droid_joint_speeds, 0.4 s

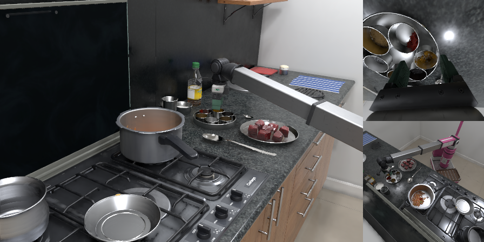R joints 60 99 363 363 0 -99 146, 573 -1079 67, 1 0 -100, -44 -90 0, 70. Camera 1086 437 622, -20 -90 -38, -98 21 3

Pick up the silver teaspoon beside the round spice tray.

[0.01, 0.00, -0.004, -0.004, 0.00, 0.00, 0.20, 0.26]
